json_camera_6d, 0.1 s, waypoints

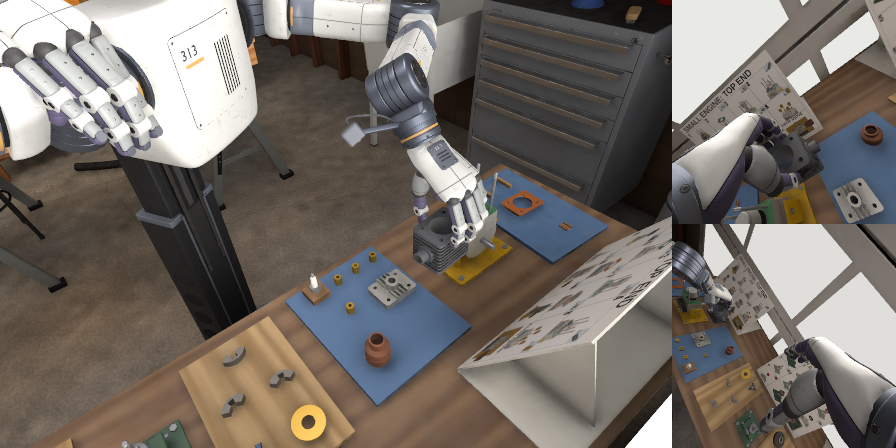R -220 -96 402, 11 74 67, 91 20 -37, 96, tips 15 -12 123, 21 106 124, 4 106 125, -13 107 122, -28 104 102. L 161 6 670, 12 75 65, -60 -47 65, 52, tips 16 -14 124, 21 -81 125, 4 -81 125, -12 -80 122, -28 -75 109. Base. Camera 668, -10 -74 -67
{"right": {"position": [-0.220, -0.096, 0.402], "rotation": [0.408, -0.642, 0.649, 0.907, 0.203, -0.369], "gripper": 0.096, "thumb": [0.015, -0.012, 0.123], "index": [0.021, 0.106, 0.124], "middle": [0.004, 0.106, 0.125], "ring": [-0.013, 0.107, 0.122], "little": [-0.028, 0.104, 0.102]}, "left": {"position": [0.161, 0.006, 0.670], "rotation": [-0.789, 0.466, -0.400, -0.603, -0.467, 0.647], "gripper": 0.052, "thumb": [0.016, -0.014, 0.124], "index": [0.021, -0.081, 0.125], "middle": [0.004, -0.081, 0.125], "ring": [-0.012, -0.080, 0.122], "little": [-0.028, -0.075, 0.109]}, "base": [0.000, 0.000, 0.000]}

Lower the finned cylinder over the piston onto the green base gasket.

{"right": {"position": [-0.220, -0.096, 0.402], "rotation": [0.408, -0.642, 0.649, 0.907, 0.203, -0.370], "gripper": 0.096, "thumb": [0.015, -0.012, 0.123], "index": [0.021, 0.106, 0.124], "middle": [0.004, 0.106, 0.125], "ring": [-0.013, 0.107, 0.122], "little": [-0.028, 0.104, 0.102]}, "left": {"position": [0.177, -0.068, 0.652], "rotation": [-0.789, 0.470, -0.395, -0.603, -0.472, 0.643], "gripper": 0.037, "thumb": [0.017, -0.056, 0.111], "index": [0.020, -0.056, 0.121], "middle": [0.004, -0.067, 0.122], "ring": [-0.012, -0.073, 0.121], "little": [-0.028, -0.075, 0.109]}, "base": [0.000, 0.000, 0.000]}
